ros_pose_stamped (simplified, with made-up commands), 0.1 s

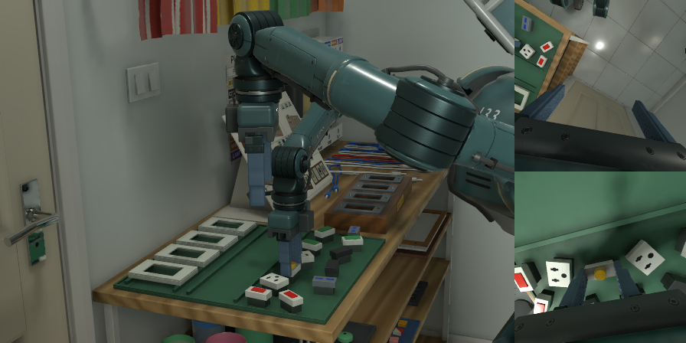R 439 -139 858, -1 0 -100, -33 -94 0, 43. L 462 207 1122, 0 0 -100, 0 100 0, 110. Base. Camera 373 1166 1396, 9 -96 -26, -100 -9 -3
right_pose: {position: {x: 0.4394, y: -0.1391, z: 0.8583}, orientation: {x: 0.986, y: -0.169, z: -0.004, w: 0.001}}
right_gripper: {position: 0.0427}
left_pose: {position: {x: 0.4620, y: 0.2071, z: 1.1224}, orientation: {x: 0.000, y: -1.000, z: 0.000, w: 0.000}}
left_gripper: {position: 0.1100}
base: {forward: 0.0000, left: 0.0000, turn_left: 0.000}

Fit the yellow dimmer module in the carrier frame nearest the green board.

right_pose: {position: {x: 0.4394, y: -0.1391, z: 0.8773}, orientation: {x: 0.986, y: -0.169, z: -0.004, w: 0.001}}
right_gripper: {position: 0.0331}
base: {forward: -0.0001, left: 0.0000, turn_left: 0.000}
